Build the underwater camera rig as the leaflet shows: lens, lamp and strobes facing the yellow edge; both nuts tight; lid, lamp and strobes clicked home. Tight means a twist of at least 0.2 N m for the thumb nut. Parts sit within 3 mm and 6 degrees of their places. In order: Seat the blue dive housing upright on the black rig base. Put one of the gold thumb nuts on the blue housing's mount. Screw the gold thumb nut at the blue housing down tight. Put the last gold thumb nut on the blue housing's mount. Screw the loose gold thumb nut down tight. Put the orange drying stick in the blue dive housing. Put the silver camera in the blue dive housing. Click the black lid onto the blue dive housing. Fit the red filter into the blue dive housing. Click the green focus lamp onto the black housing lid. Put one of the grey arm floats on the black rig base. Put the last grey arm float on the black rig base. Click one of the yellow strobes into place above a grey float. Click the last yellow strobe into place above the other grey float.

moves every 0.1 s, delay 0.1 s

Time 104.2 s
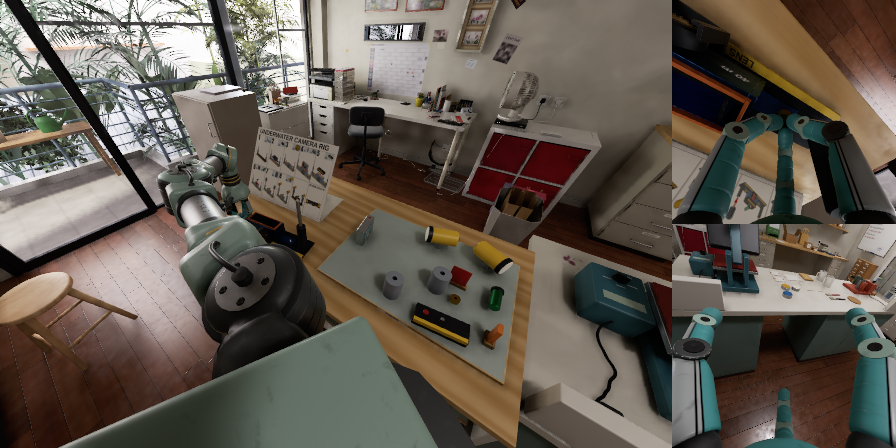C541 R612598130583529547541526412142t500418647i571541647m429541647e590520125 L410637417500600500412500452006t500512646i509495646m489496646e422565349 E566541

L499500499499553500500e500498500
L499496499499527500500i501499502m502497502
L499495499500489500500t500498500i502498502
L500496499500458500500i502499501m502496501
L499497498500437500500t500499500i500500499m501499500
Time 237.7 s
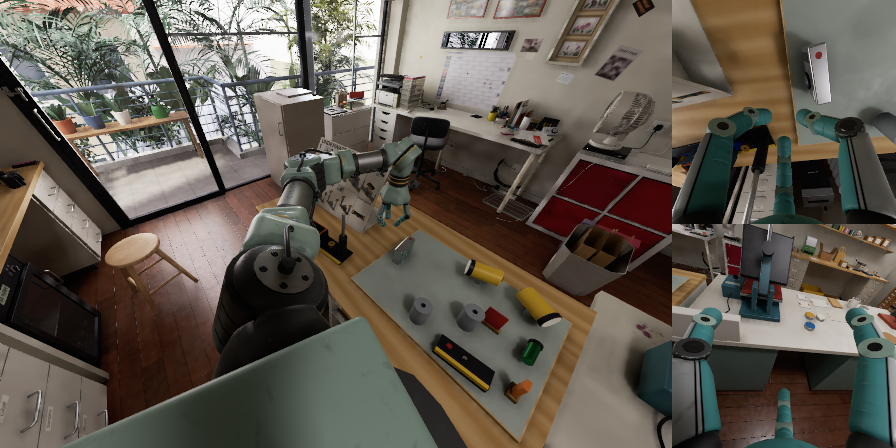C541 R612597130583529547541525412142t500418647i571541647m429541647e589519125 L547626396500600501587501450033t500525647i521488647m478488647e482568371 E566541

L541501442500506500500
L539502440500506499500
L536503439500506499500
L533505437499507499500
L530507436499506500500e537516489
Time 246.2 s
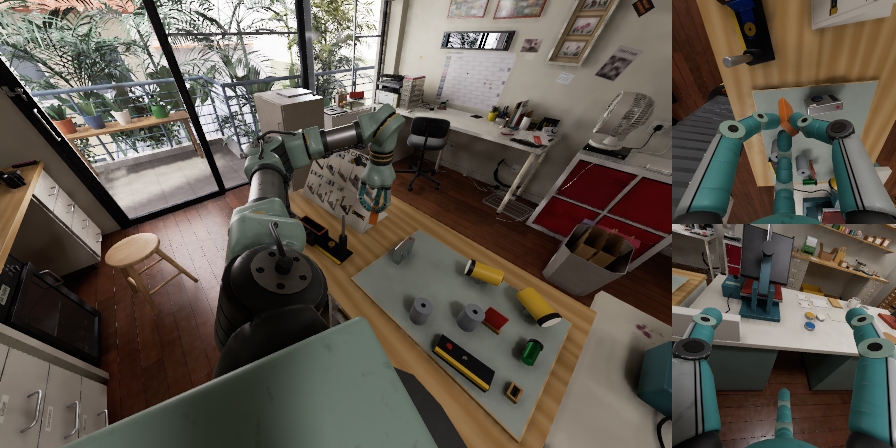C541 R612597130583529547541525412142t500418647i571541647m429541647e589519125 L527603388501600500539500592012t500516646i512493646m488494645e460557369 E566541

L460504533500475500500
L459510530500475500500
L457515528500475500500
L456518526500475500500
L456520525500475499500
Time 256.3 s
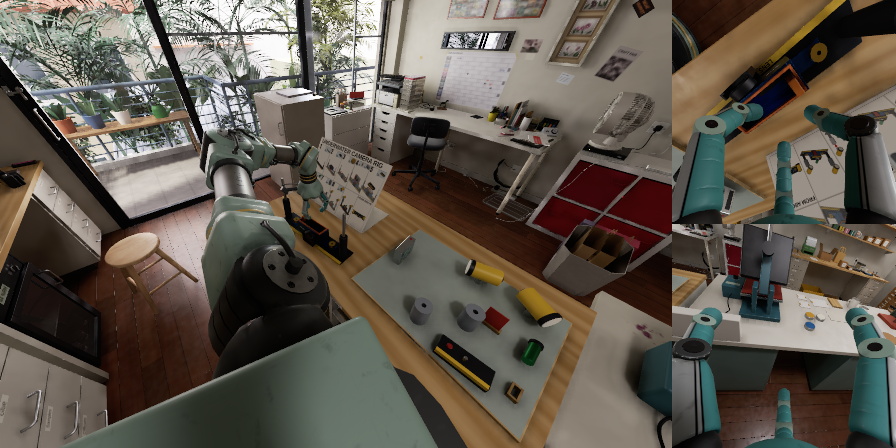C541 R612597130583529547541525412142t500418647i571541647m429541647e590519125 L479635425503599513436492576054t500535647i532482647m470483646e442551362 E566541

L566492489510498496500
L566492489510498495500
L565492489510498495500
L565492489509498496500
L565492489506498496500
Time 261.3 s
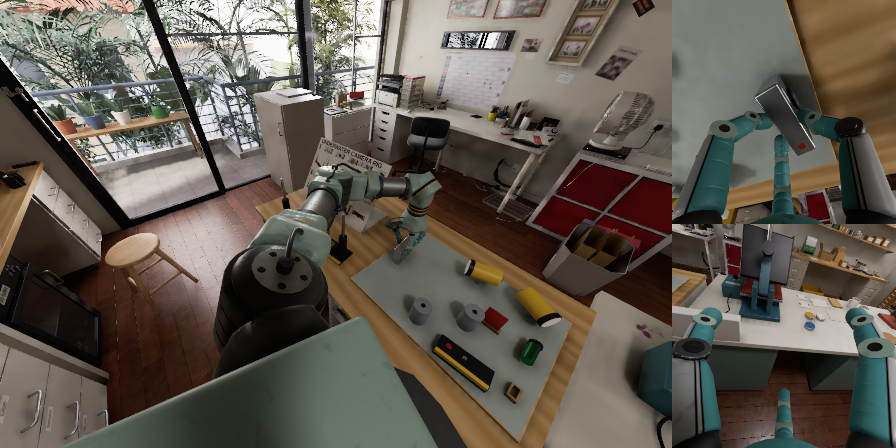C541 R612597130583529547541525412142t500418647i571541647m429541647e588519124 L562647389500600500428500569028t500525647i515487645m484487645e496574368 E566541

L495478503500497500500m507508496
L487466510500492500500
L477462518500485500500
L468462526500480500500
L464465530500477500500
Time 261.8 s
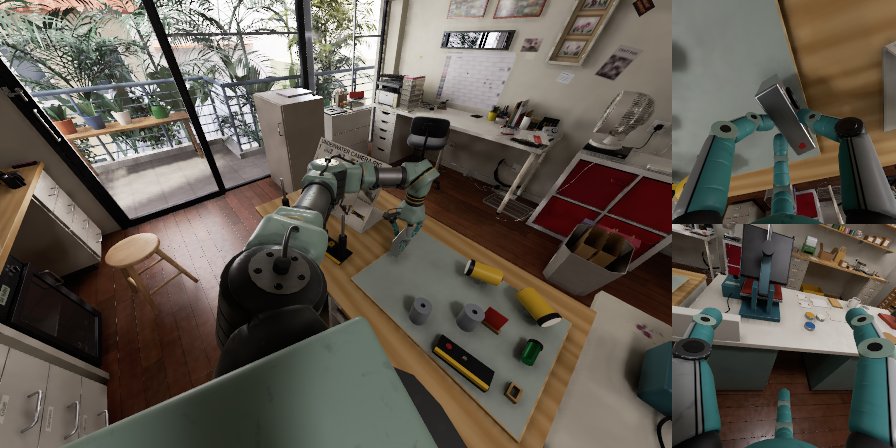C541 R612597130583529547541525412142t500418647i571541647m429541647e588519124 L558638393500600500421500562026t500526647i514487644m486487644e493570370 E566541

L463466532500476500500
L463468532500475500500
L463468532500475500500
L462468531500475500500
L462469530500476500500
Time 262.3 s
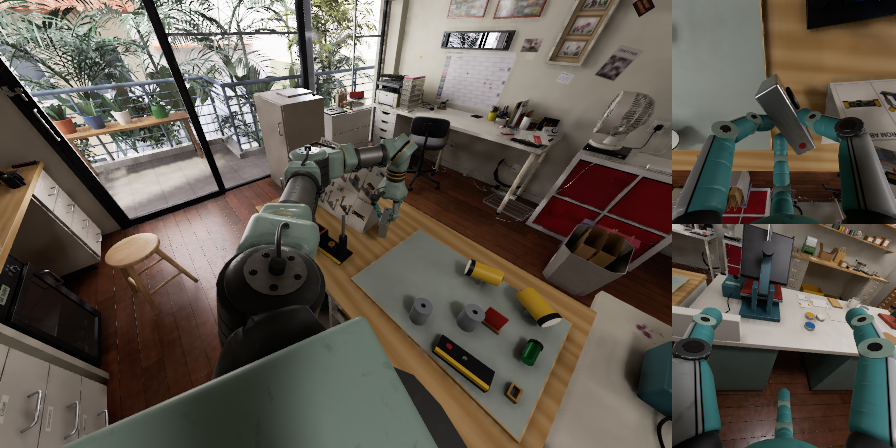C541 R612597130583529547541525412142t500418647i571541647m429541647e589519124 L543625406500600500405500532026t500526647i514487644m486487644e483564371 E566541

L461472528500476500500
L459476525500476500500
L458482521500476500500
L455488517501476500500
L453495513501475500500
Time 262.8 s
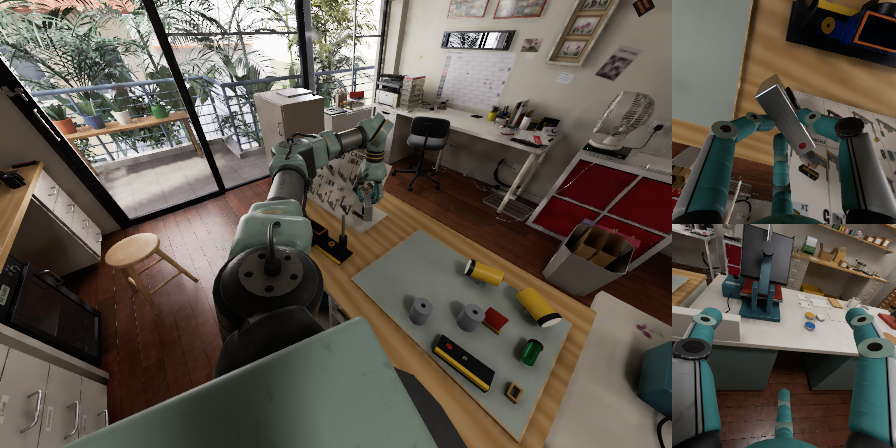C541 R612597130583529547541525412142t500418647i571541647m429541647e589519124 L527615417500600499400500498026t500526647i514487644m486487644e475559371 E566541

L451502509500475500500
L449507505500476500500
L448513501500476500500i494509496m504508497
L447515499500476500500
L446517498500476500500
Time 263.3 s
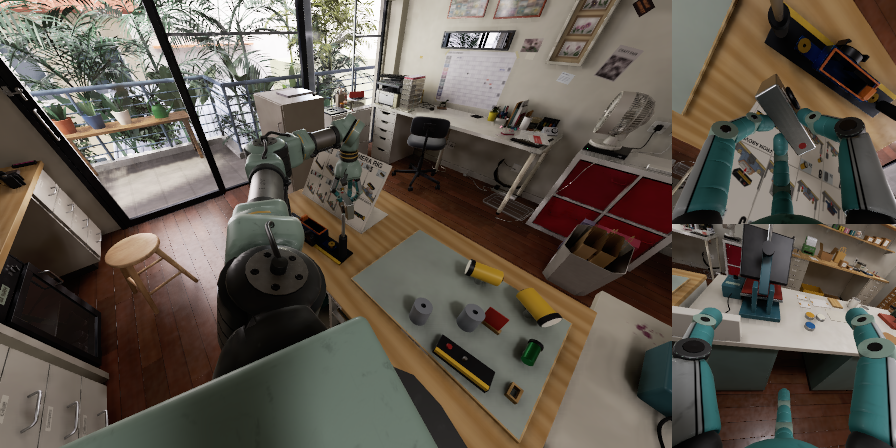C541 R612597130583529547541525412142t500418647i571541647m429541647e589519124 L507618420500600500407500464026t500526647i514487644m486487644e461558369 E566541

L445517498500476500500
L447517497500476500500
L450516497500478500500
L457514497500481500500
L465510498500485500500
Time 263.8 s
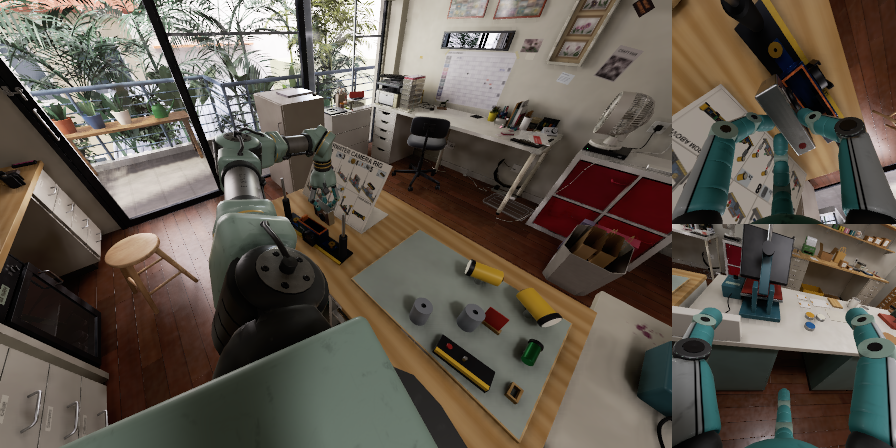C541 R612597130583529547541525412142t500418647i571541647m429541647e589519125 L486626420501600500424500435026t500526647i514487644m486487644e447553364 E566541

L476506498500489500500e489499495
hold
hold
L499498499
hold
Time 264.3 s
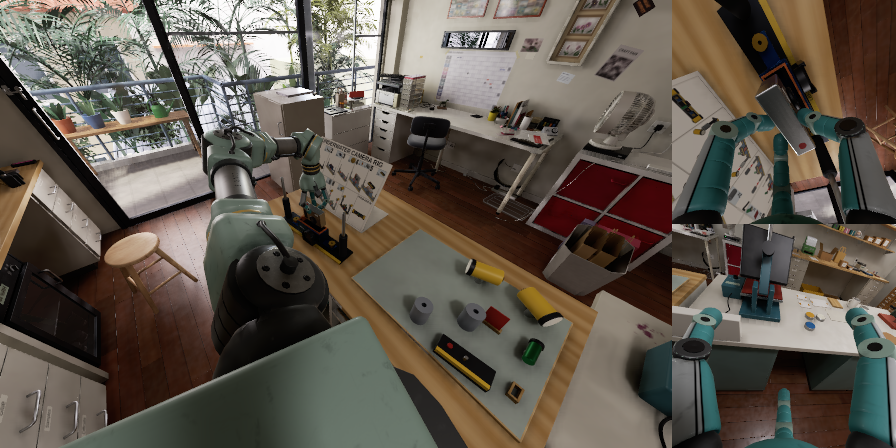C541 R612596130583529547541525412142t500418647i571541647m429541647e589519125 L479628419501600500432500426026t500526647i514487644m486487644e442551362 E566541

hold
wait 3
L500497498
L500497497
hold
hold
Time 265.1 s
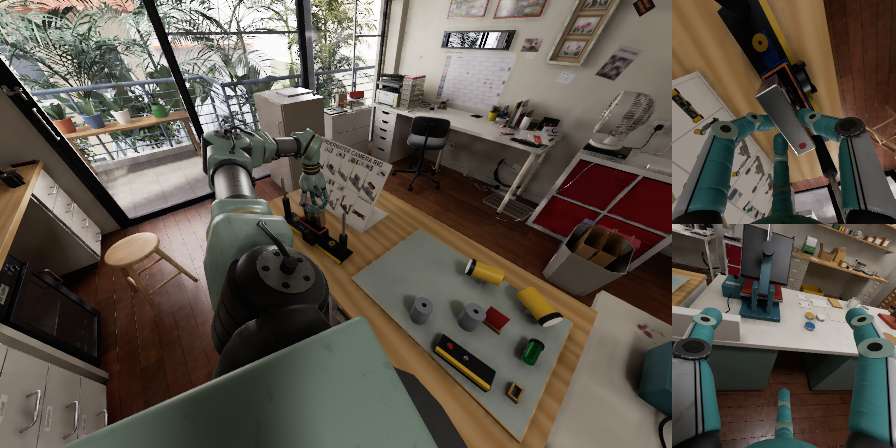C541 R612596130583529547541525412142t500418647i571541647m429541647e589519125 L479628419501600500432500426026t500526647i514487644m486487644e442551362 E566541

hold
L499500499499500502500e507496503
L498503499497500504500
L498505499496499505500
L498506498497499504500
L499506498498499503500
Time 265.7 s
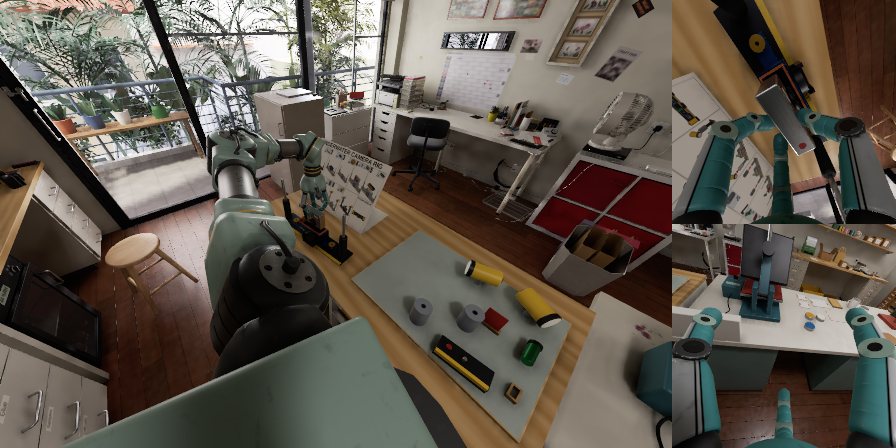C541 R612598130583529547541525412142t500418647i571541647m429541647e589520124 L478631419498600497432496426026t500526647i514487644m486487644e444553363 E566541

L499505498
L500504500
L501502501
hold
L501500500
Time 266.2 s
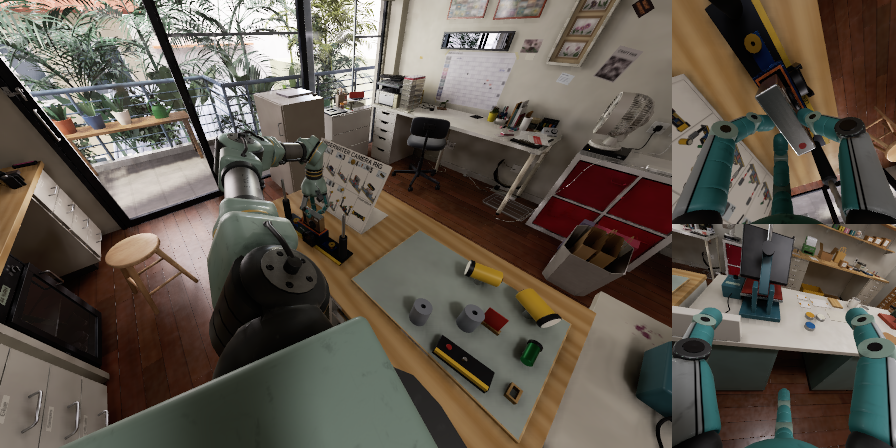C541 R612598130583529547541525412142t500418647i571541647m429541647e589520124 L478633419495600495433493426026t500526647i514487644m486487644e447554364 E566541

L500502499
L500505499
L499506499
L499506498
L499504498
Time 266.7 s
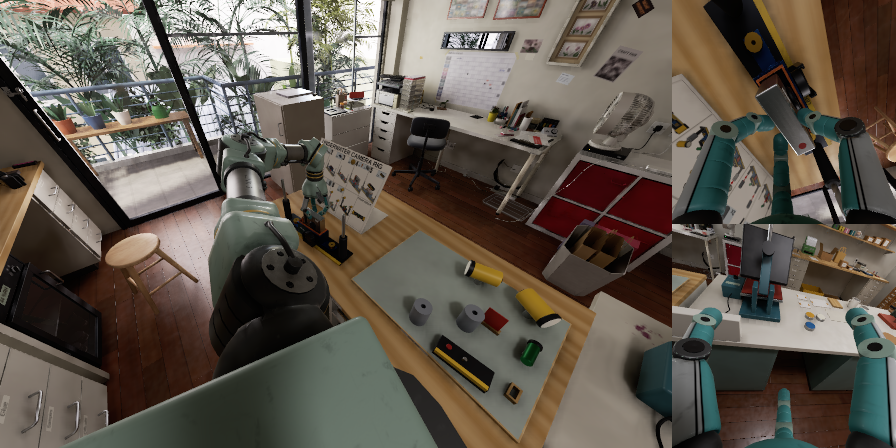C541 R612598130583529547541525412142t500418647i571541647m429541647e589520124 L479636420495600495433493426026t500526647i513487644m486487644e448555365 E566541

hold
L499499499
hold
hold
hold
hold
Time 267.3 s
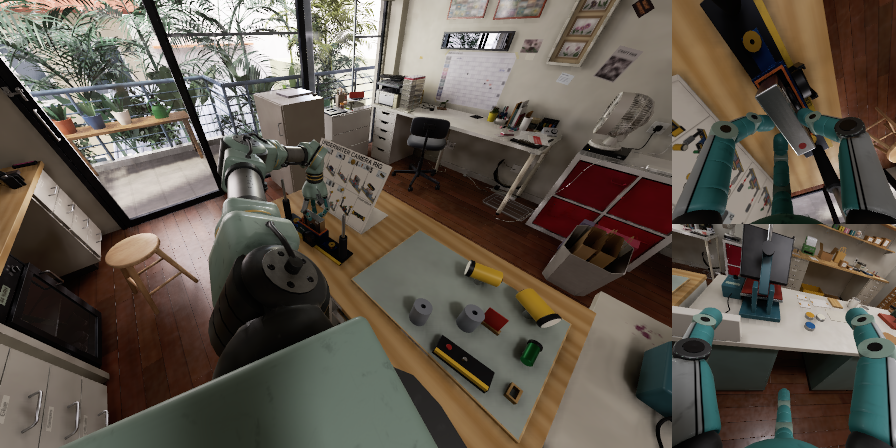C541 R612598130583529547541525412142t500418647i571541647m429541647e589520124 L478637419495600495433493426026t500526647i513487644m486487644e448555365 E566541

L499507498
L499516498
L499522498
L500520498
L500515498
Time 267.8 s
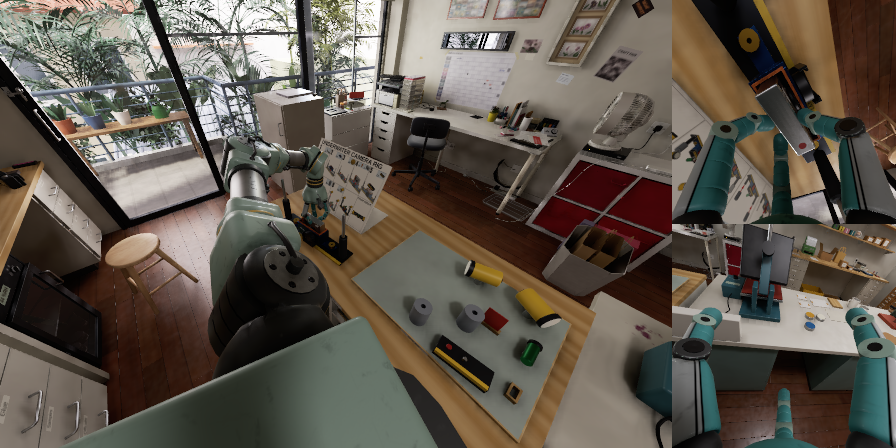C541 R612598130583529547541525412142t500418647i571541647m429541647e589520124 L478642419495600495433493426026t500526647i513487644m486487644e449557365 E566541

L500510498
L499505499
hold
hold
hold
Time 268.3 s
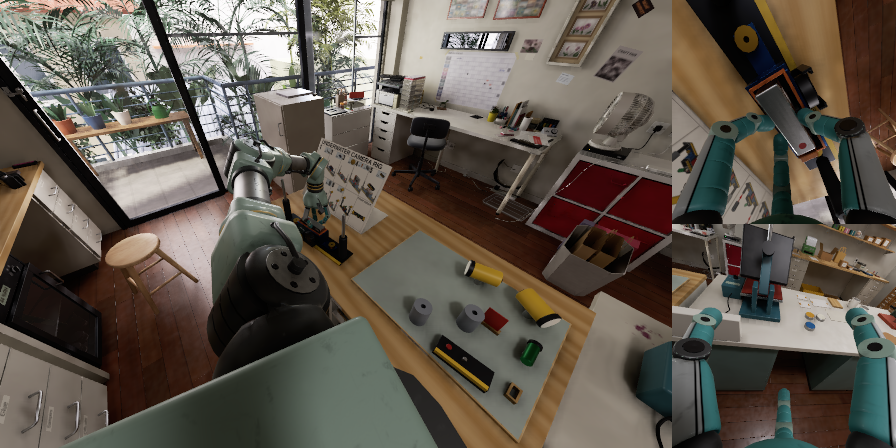C541 R612598130583529547541525412142t500418647i571541647m429541647e589520124 L478646419495600496433493426026t500526647i513487644m486487644e451558366 E566541

hold
Li494507496m505507496
Lt500491496i499505498m501504498
Lt500500498i508499501m492499501
Lt500506499i514496503m487496503
Lt500507499i515495503m486496503
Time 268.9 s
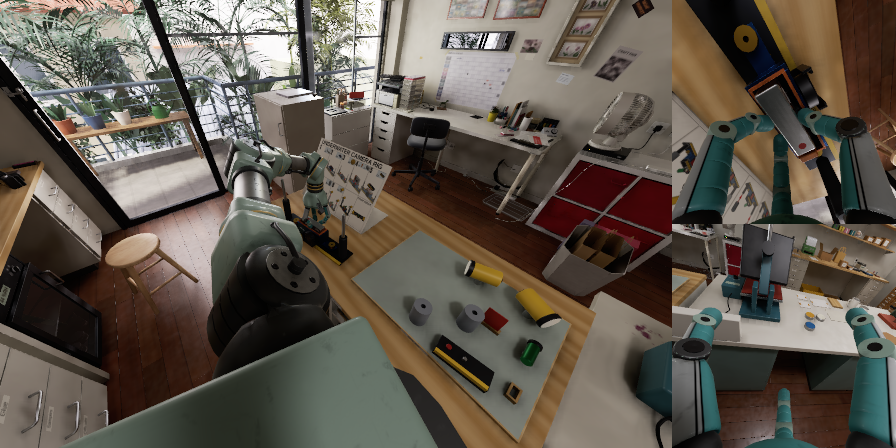C541 R612598130583529547541525412142t500418647i571541647m429541647e589520124 L478646419495600496433493426029t500527647i515486644m484486644e451558366 E566541

Lt500507500i516496503m486496503
Lt500503500i513497502m488497502
L500501499i511498502m490498501
Li509498502m492498501
hold
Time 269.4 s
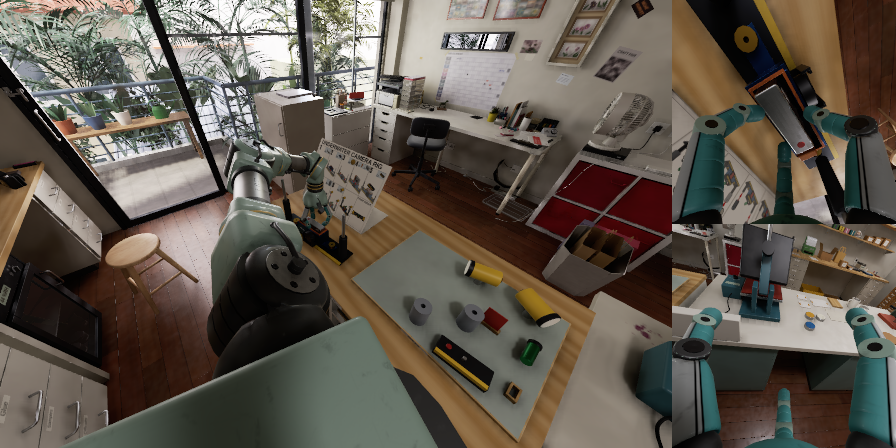C541 R612598130583529547541525412142t500418647i571541647m429541647e589520125 L478646420495600496433494426053t500534646i530484646m469483646e451558366 E566541

Li506498502m501500500
Li505497502m505501500
hold
Li504497502m504501500
hold
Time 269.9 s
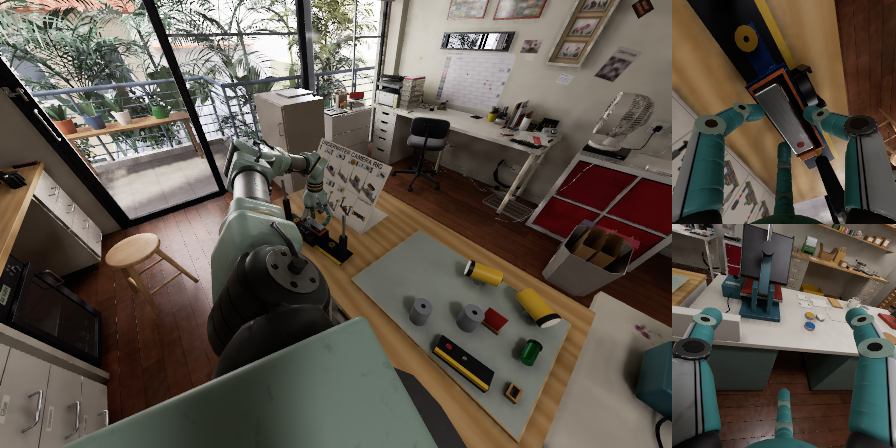C541 R612598130583529547541525412142t500418647i571541647m429541647e589520125 L478646420495600496433494426052t500534646i530484646m470483647e451558366 E566541

L501494499i504497502
L502480499500501500500
L507465500501505500500t500509500i512491501m493496500
L513455499503511499500t500517500i513492499m485491500
L521453498505517498500t500517500m485491500
L526455497506521498500i506497499
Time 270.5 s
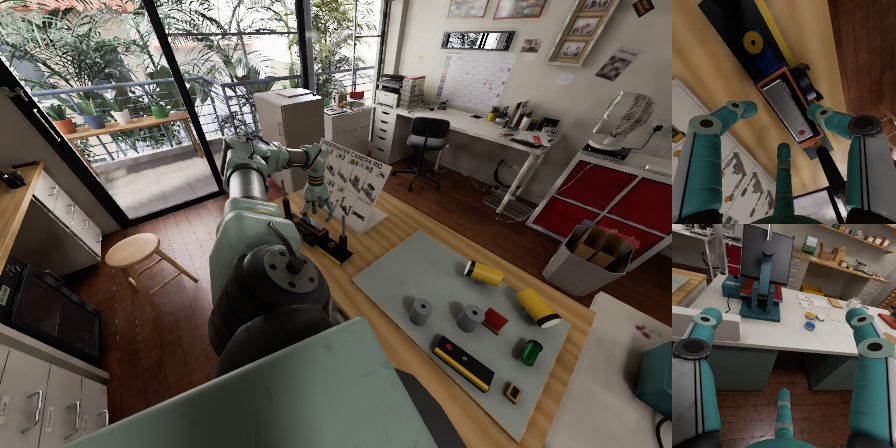C541 R612598130583529547541525412142t500418647i571541647m429541647e589520124 L480638419495600497430494429068t500541647i540477648m465480647e448555365 E566541

L529457497506523498500
L530458497506523499500
L529460496506523499500
L529463494507523500500
L529467491507524500500
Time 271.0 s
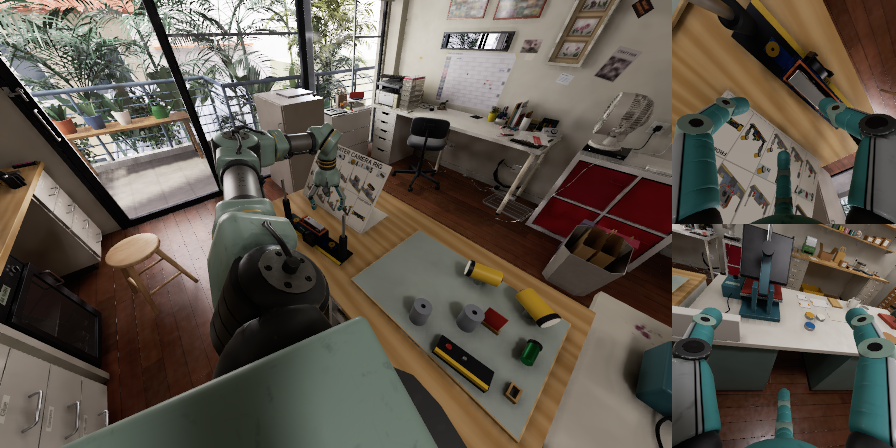C541 R612598130583529547541525412142t500418647i571541647m429541647e589520124 L492621419498600506411501454088t500552646i545474647m455474647e446552364 E566541

L530471488506524500500
L530476484506524500500
L530482480506523499500
L531487475506523499500
L531492471506523499500
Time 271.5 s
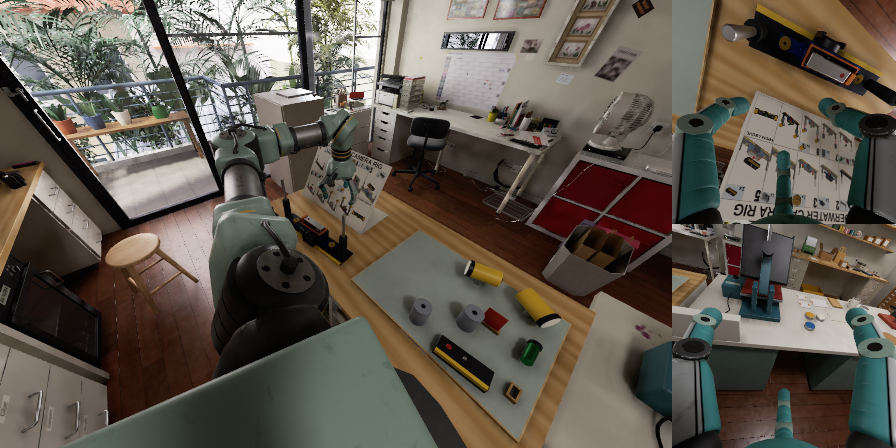C541 R612598130583529547541525412142t500418647i571541647m429541647e589520124 L504610415501599515401503486088t500552646i545474647m455474647e447552364 E566541

L531497468506524500500
L531500466506524500500
L531502465506524500500
L531502464506523500500
L531502464507523501500
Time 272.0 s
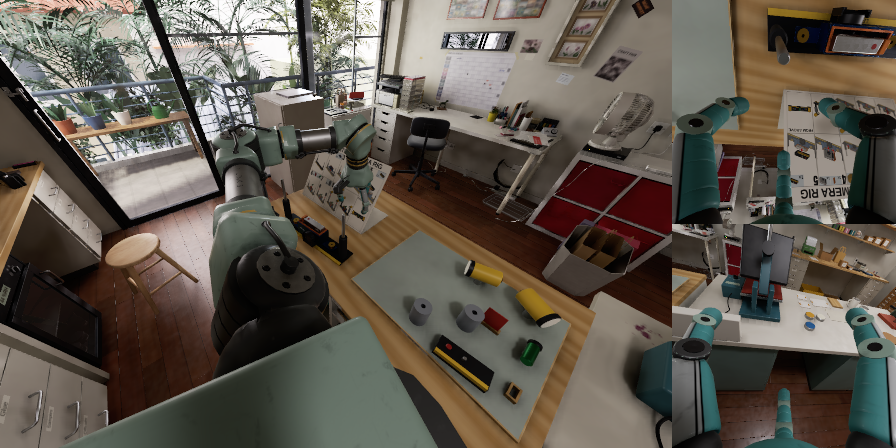C541 R612598130583529547541525412142t500418647i571541647m429541647e589520124 L518608403508597522402503520088t500552646i545474647m455474647e447552365 E566541

L531502464507523501500
L531503464507523502500
L530504464507523502500
L529505463506523503500
L528507462505523504500e526511508
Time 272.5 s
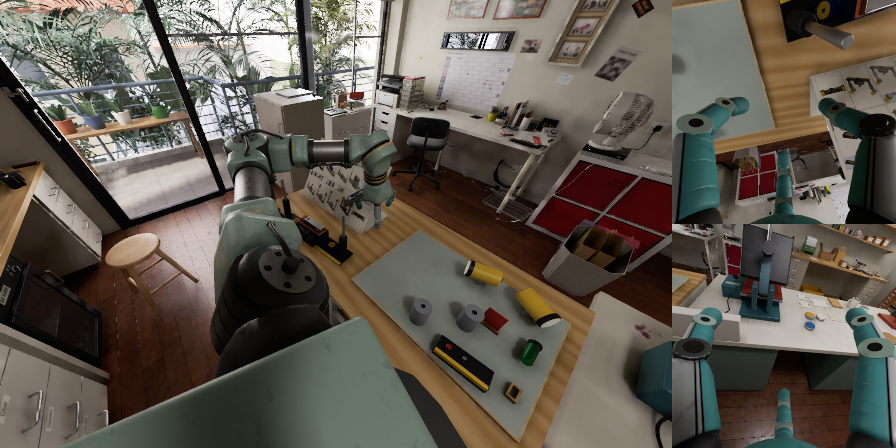C541 R612598130583529547541525412142t500418647i571541647m429541647e589520124 L531610388514595528414498550088t500552646i545474647m455474647e453555367 E566541

L527509460504523505500e531511508
L526511459503523506500e535512507
L524514458502523507500e535512507
L523516457501523508500e537514506
L521517457500523509500
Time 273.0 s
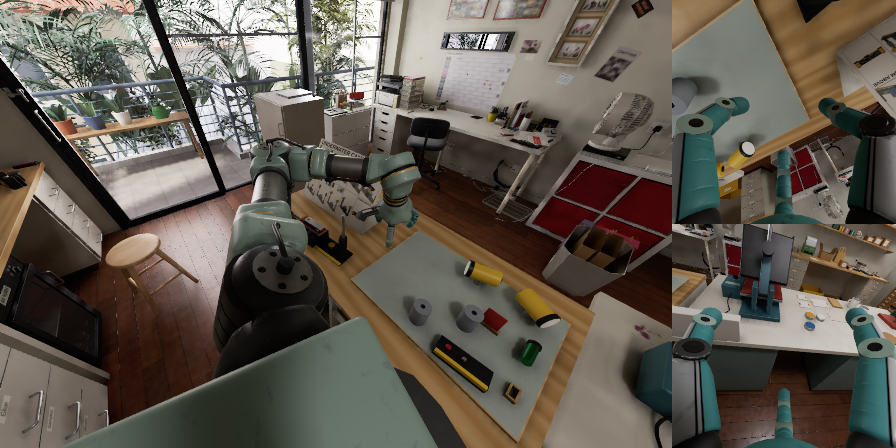C541 R612599130583529547541525412142t500418647i571541647m429541647e589521124 L543615372517594529435489575088t500552646i545474647m455474647e464560370 E566541

L520517457499523509500
L519518457498523509500
L520519457498523508500
L519519456498523508500
L520519456498523508500
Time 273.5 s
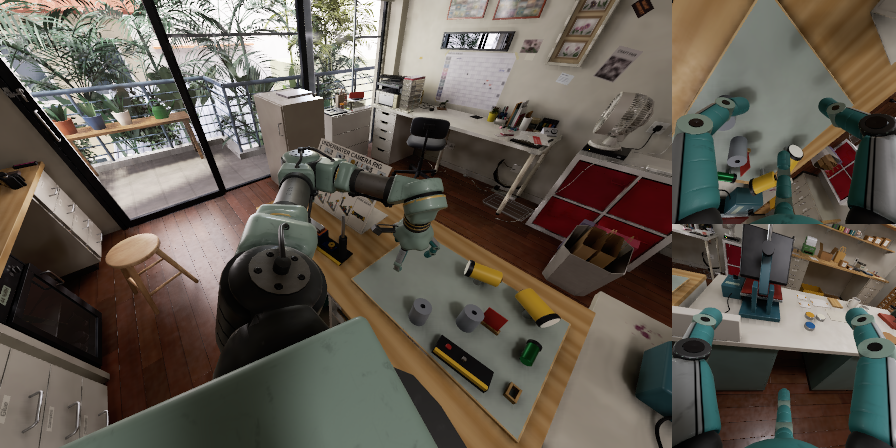C541 R612598130583529547541525412142t500418647i571541647m429541647e589520124 L551622355513596523464483592088t500552646i545474647m455474647e480566371 E566541

L519518456497523508500
L520518457497523507500
L520518457497524507500
L519519457497524506500
L519518457497524506500
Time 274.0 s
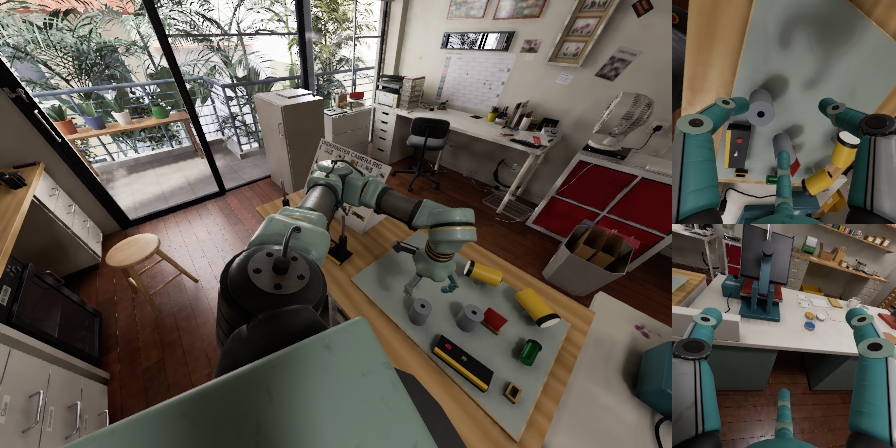C541 R612598130583529547541525412142t500418647i571541647m429541647e589520124 L560630337509598516498484599088t500552646i545474647m455474647e498572369 E566541

L519519457496523505500
L520518457496523505500
L519519457496524505500
L519518457496524505500
L519519457496524504500
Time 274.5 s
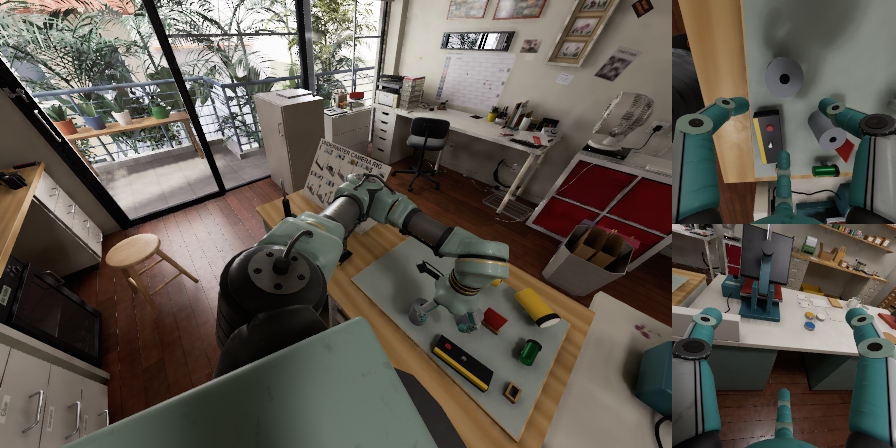C541 R612598130583529547541525412142t500418647i571541647m429541647e588520124 L568638319505600509532490594088t500552646i545474647m455474647e515578363 E566541

L519518459496523504500
L517517461496522503500
L515514467496519503500
L512511473496515502500
L507508482497510501500
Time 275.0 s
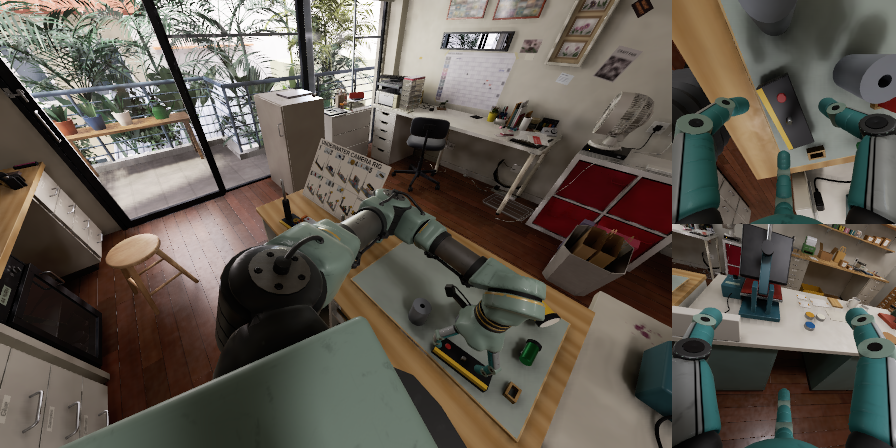C541 R612599130583529547541526412142t500418647i571541647m429541647e588520124 L576646303501600503561498580088t500552646i545474647m455474647e529583354 E566541

L503504490
hold
hold
hold
hold
hold
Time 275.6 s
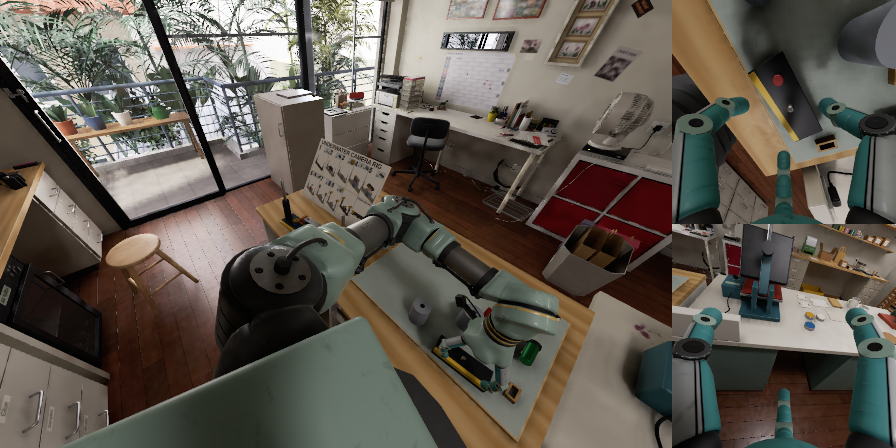C541 R612598130583529547541526412142t500418647i571541647m429541647e588520124 L578648298500600500567500574088t500552646i545474647m455474647e533584351 E566541

hold
L498499502
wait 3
L499499501
hold
hold
L498507502500501500500
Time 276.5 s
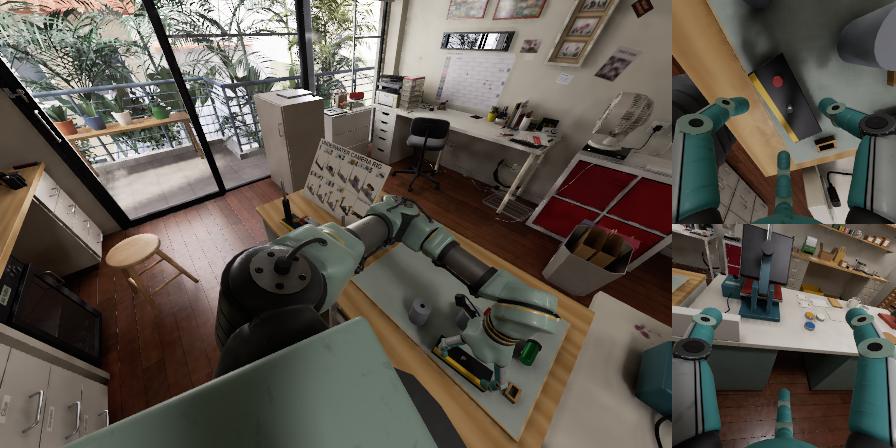C541 R612598130583529547541526412142t500418647i571541647m429541647e588520124 L578648298500600500567500574088t500552646i545474647m455474647e532584351 E566541

L498516503
L497523503
L497524502
L497522501
L498519501
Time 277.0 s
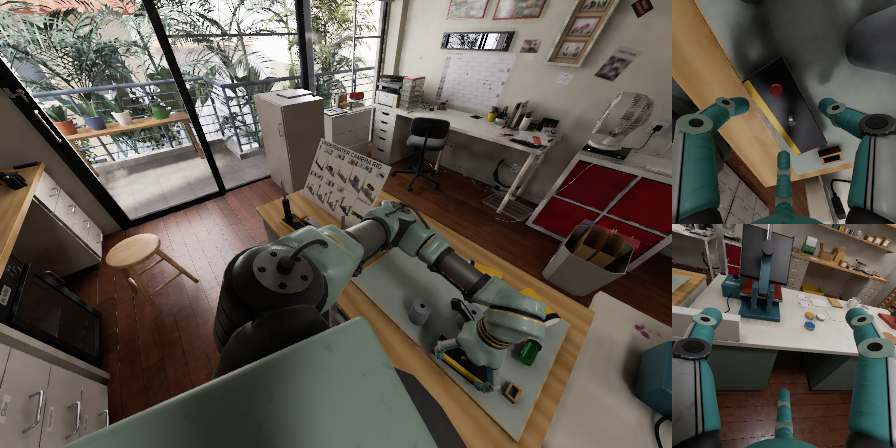C541 R612598130583529547541525412142t500418647i571541647m429541647e588520124 L578656299499600500568500573088t500552646i545474647m455474647e531588350 E566541

L499513501
hold
L499501500
hold
hold
hold
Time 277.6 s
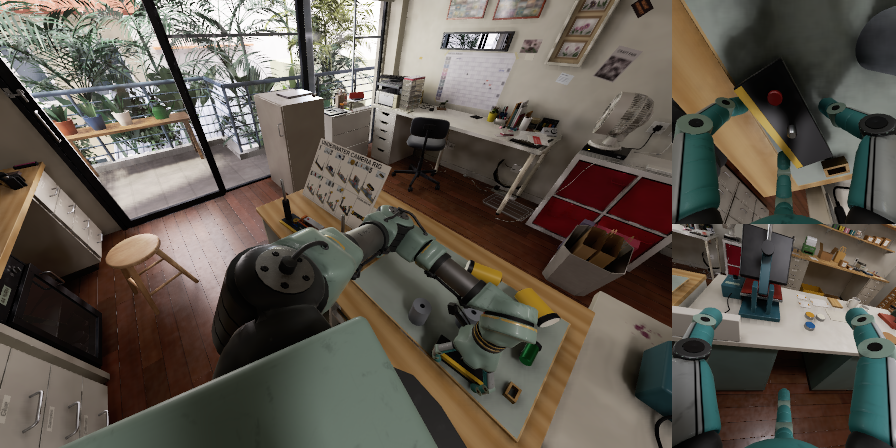C541 R612598130583529547541525412142t500418647i571541647m429541647e588520124 L578660299500600500568500573088t500552646i545474647m455474647e530591349 E566541

Lt500496500i497502500m503502500
Lt500488500i490506500m510506500
Lt500488500
Lt500488500i489506500m510506500
Lt500499500i496502500
Lt500496499i495503499m505504499
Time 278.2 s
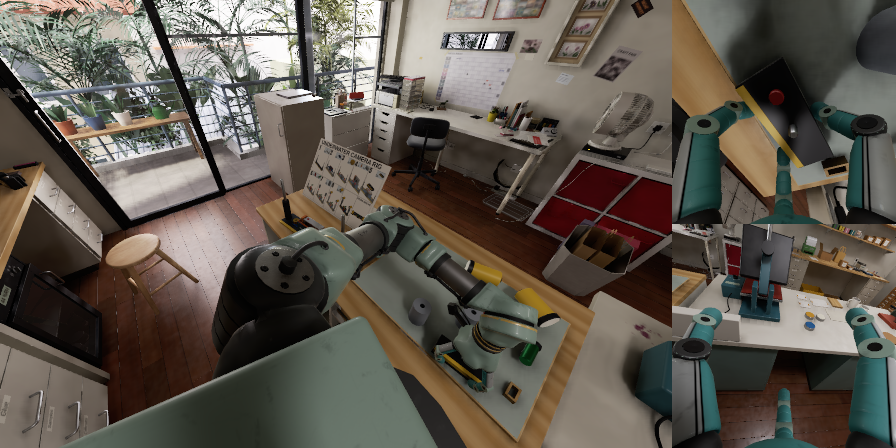C541 R612598130583529547541526412142t500418647i571541647m429541647e588520124 L578660299500600500568500573068t500542647i536478647m464478647e530591349 E566541

Lt500491498i492507497m509507497
Lt500487497i488509496m512509496
Li490508497
Lt500485497i490509498m510510497
L498496501t500486497i489508497m511509497
L499483501
